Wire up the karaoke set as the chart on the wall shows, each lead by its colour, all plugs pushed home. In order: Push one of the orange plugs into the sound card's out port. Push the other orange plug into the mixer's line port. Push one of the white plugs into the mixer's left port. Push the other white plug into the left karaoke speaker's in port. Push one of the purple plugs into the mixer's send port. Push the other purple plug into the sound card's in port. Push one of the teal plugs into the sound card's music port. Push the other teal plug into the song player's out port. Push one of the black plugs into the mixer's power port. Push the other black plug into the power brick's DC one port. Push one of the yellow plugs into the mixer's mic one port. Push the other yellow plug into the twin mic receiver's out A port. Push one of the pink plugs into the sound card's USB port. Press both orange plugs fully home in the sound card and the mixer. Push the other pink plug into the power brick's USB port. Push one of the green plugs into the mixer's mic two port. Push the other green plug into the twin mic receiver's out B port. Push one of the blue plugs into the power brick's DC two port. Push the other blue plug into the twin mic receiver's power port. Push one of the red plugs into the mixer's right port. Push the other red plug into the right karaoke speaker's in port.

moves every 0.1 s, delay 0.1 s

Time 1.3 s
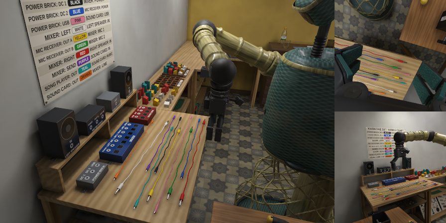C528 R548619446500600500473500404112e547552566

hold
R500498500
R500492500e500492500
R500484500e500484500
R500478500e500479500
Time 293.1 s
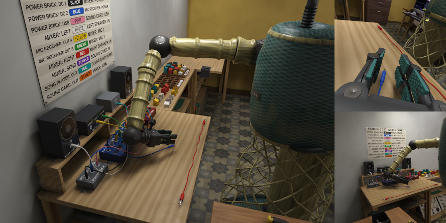C528 R507671513575537555559500419034e493570567

R497514500500502500500
R498515501
R499514501499501500500
R500512500
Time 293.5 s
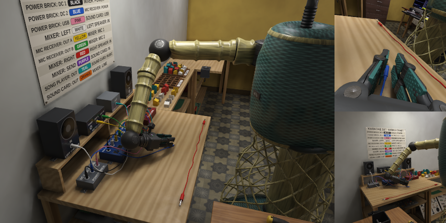C528 R506677513576537553557500418017e493575566

R500509500
R501507500
R500504499
hold
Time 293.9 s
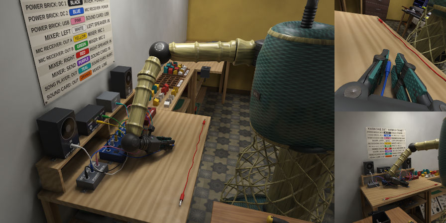C528 R506681513576537553557500418017e493578566

hold
R500501500500500500491
R500501500500500500491
R500501500500500501492
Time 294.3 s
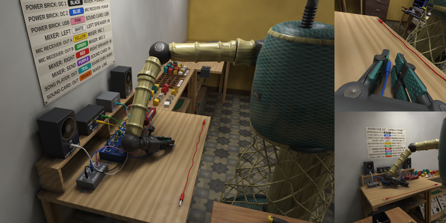C528 R506681513576537553557500418011e493578565

R500501500499500501495
R500501500499500500495
R500501500500500500495
hold
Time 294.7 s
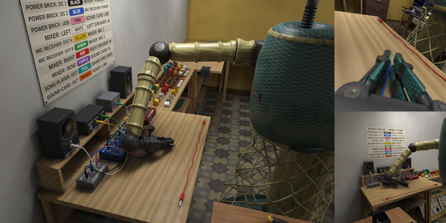C528 R506681513576537553557500418010e493578565

hold
R499488499500500502500
R497475498502500505500
R493467496507499514500e501456495
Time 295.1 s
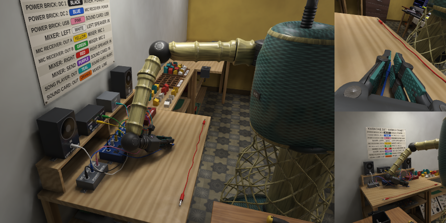C528 R505677513575538553557501418009e493577566

R491467495511498522500e502447484
R488471493514499528500
R485475493514501532500
R484479493512503534500
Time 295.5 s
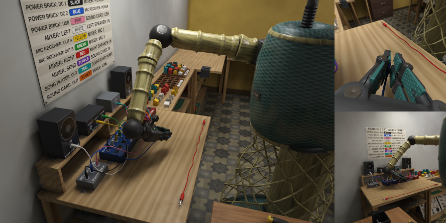C528 R501665510559552562552534421009e494557561

R484481493510505535500
R484484492508507535500e513453479
R483486491506509536500e515455478
R483487491504510535500e516459481
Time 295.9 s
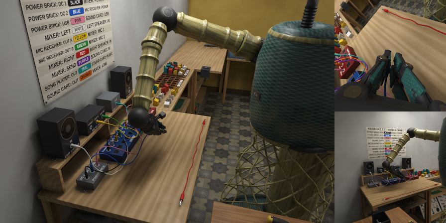C528 R494657507533568566518564425009e499536552

R483488492501511535500e517461482
R483489491499513535500
R483490491497515535500
R483491491495516534500
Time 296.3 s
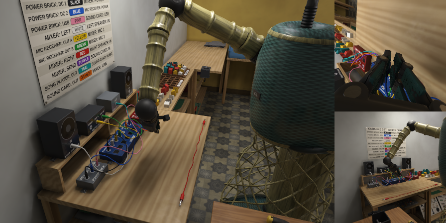C528 R487653503507578563470561427009e506519544

R483491492493516533500
R483492491491517532500
R484493491490518531500e518476482
R484494491488519530500e518478481
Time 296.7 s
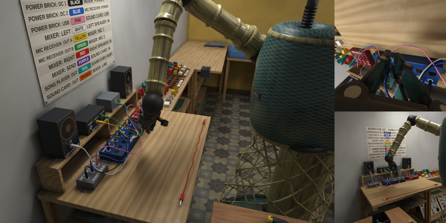C528 R479649500483582555430529435009e514508538

R484493491486519529500e517480482
R484494492484520528500e515483483
R484495493483520527500
R485495492482520526500
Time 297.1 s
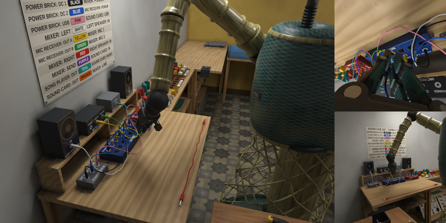C528 R473647496465581546412488454009e521499529

R485495492481521525500
R485496492480521524500
R485496493479520524500
R486497494478520523500
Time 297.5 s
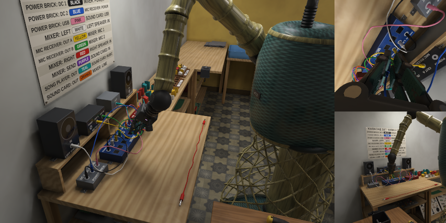C528 R466645492446576536418444497009e525496523

R486497494477520522500
R486497494476520522500
R486497495476519521500
R486497495475519521500
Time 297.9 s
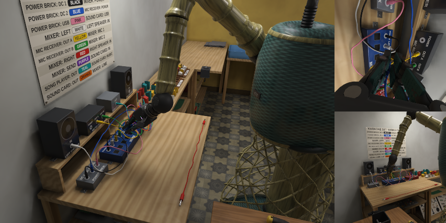C528 R459644490433568528444428541009e525497522

R487498495474519520500
R487498496473518520500
R487498497473517520500
R487498497473517519500
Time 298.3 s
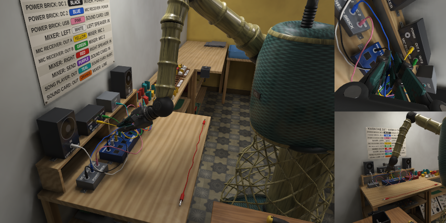C528 R454642488422558524481441579009e518503528

R487498498472517519500
R486498499472516520500
R485499501474515519500
R481500503478512515500
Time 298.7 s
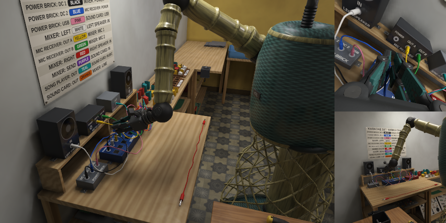C528 R448642487414545523514478596010e511513536

R476499504484508511500e490518511
R475499506491504506500e495510507
R478500506e497506506
R487499503
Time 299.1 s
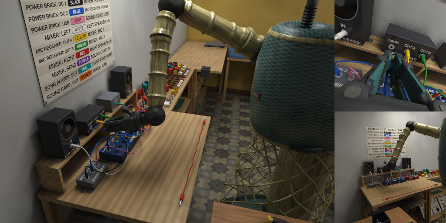C528 R438641489411538524526500597010e506520541

R496499501
hold
hold
hold
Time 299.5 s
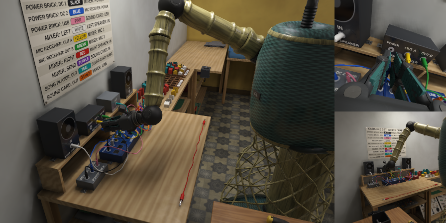C528 R436641490411538524526500597010e506521542

hold
R495499501500500501500
R489499502
R484500504501501501500
R482500505
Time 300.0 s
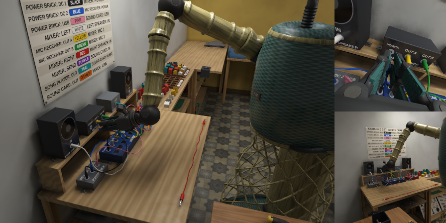C528 R432641490410537524526500597010e506521542

R485500504500500501500
R487499504
R490500504
R492500503
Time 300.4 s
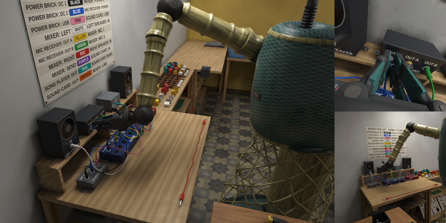C528 R426641492410536525526500596010e505523543

R494500501
R495499501
R494499501
R493500502
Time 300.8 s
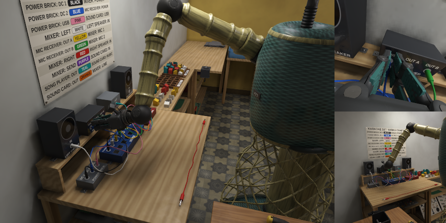C528 R424641493410537525526500596009e504524544

R492500502
R491500502
R490500503
R490500503
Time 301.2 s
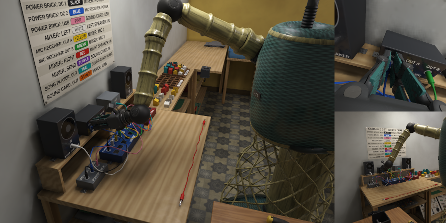C528 R422641493410537525526500596010e504524545

hold
hold
R497500501
R501500499e501499494
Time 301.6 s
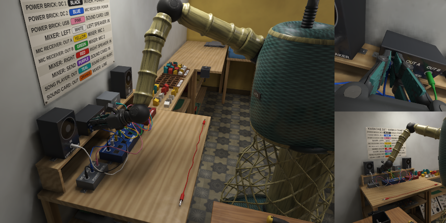C528 R422641493411538524526500597009e504524545

R502499499
hold
hold
R501499500500500500511
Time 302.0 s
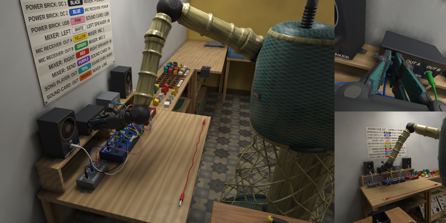C528 R422641493410536524526500596010e504524544

hold
hold
hold
hold
hold
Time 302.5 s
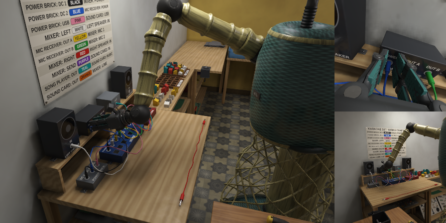C528 R423641493410536524526500597021e504524544

R512495496500500500513
R525490492
R538485489
R546483486501499500500e511479491
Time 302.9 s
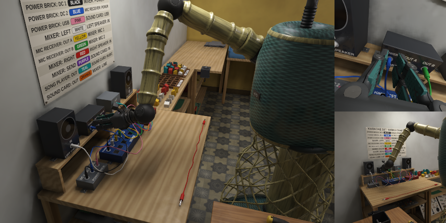C528 R428639491410536524526500597021e505521544

R550485482501494500500e513476490
R551488478501488499500e513477493
R549495475501480498500e511481499
R545501473501474498500
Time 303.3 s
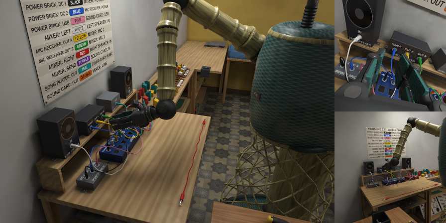C528 R451632483408537513513499599034e511512541

R543507471501471498500
R542511469500470498500e500498508
R542514467499469498500e497504508
R542516466498468498500e494509509
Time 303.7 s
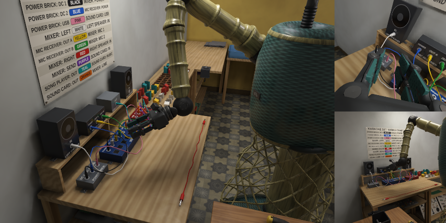C528 R470636470412539474471498596034e512508543

R542516466498469499500
R543516466499469499500
R545517465499470500500e489519504
R545518465498471500500e489521498
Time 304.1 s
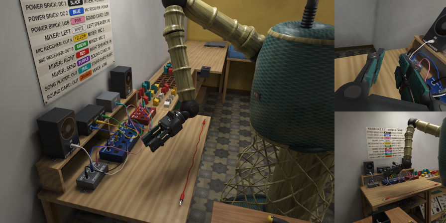C528 R488642456432539438433500574034e509513545

R547519464499472500500e490523493
R547521464499473501500e490526488
R546526465499477500500e489531482
R541532468500482500500e489535477
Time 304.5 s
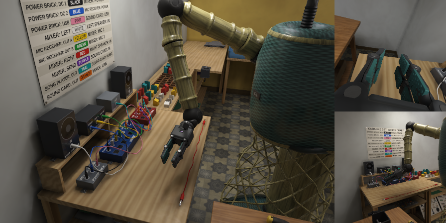C528 R508651441460537416410500543034e505522541

R531536476500489500500e489538477
R520537485500494500500e491538478
R511532493e493532485
R505525497e495526491
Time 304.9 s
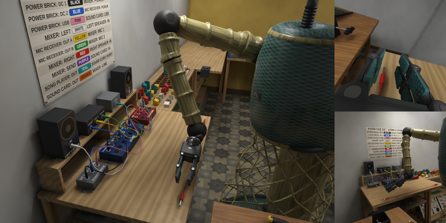C528 R520664433471538412405500531034e501538531

R502514499e498514494
hold
hold
R500500500
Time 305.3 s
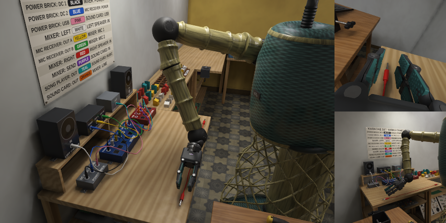C528 R521671432472537412405500530034e500544528

R500501500500500500487
R499505500500499500500
R498510501500498500500
R498514501500498500500
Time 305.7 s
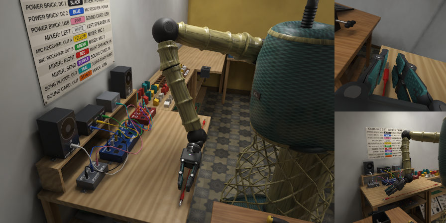C528 R520672432473538411404500529021e500545528

R499515501500498500500
R499513500
R500511500500499500500e499510497
R500509500e499508498
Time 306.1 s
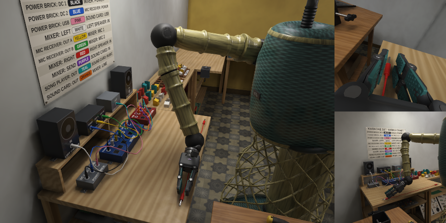C528 R520678432475537411404500527021e498551529

R500507500e499506499
Re500503498
hold
hold
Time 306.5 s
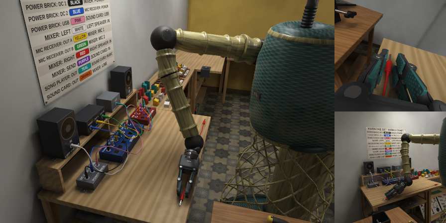C528 R520681432475537411404500527021e498553529

R500501500500500499490
R500501500500500499490
R501501500501500500490
R502501499501500500487
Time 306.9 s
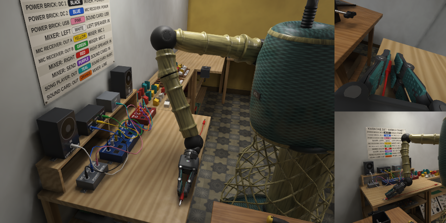C528 R519681432475537411404500527013e498554529

hold
R501501500
hold
hold
Re498504507
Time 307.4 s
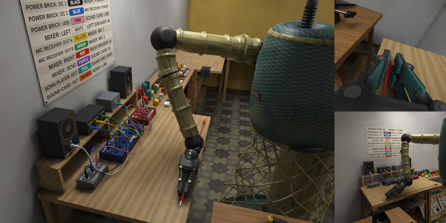C528 R520681432475537411404500527012e498553529

Re495511518
Re493515526
Re493517529
R501501500e494518529
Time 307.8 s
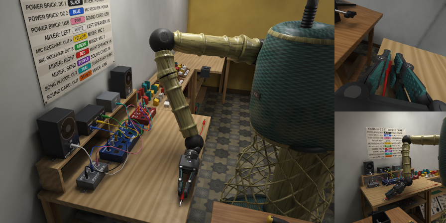C528 R520681432475537411404500527012e496557535

R501501500500500500500e495521529
Re496521528
R500494501e498509522
R499482503
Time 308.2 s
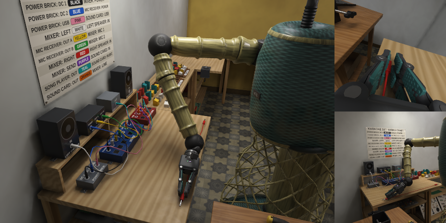C528 R520681432475537411404500527012e494565547

R495468508502498503500
R490458517504495506500e508445514
R485457527507493510500e512433519
R480462536511491513500e516434529
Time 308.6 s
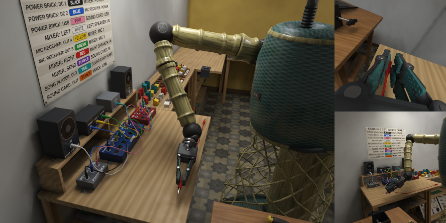C528 R517666438477540411403493522012e495552553

R476469542514491515500e520437530
R473475547516490516500e525435521
R473481548518490516500e529435509
R472485548520490516500e531438500
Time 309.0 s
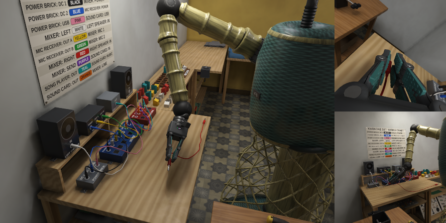C528 R508655454478550416405471507012e503525564

R471488549521489516500e532442493
R471491549523488516500e532448487
R471494549525488515500e531454479
R471496550526488514500e530458470
